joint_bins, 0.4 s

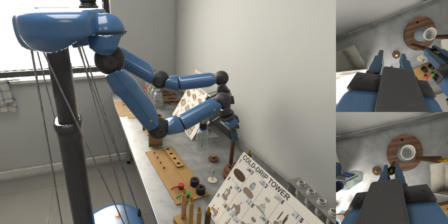R joints 2 25 91 1 -93 -2, 653 -236 204, 38 1 -93, 1 -100 0, 19. L joints -27 54 47 2 -86 -3, 695 -101 250, 22 -14 -97, -50 -87 1, 48. Torso joints 738. Base. Camera -7 -1201 824, 28 87 -40, 95 -31 1

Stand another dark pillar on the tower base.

128 126 123 127 134 127 0 128 128 128 128 128 128 131 128 128 128 128
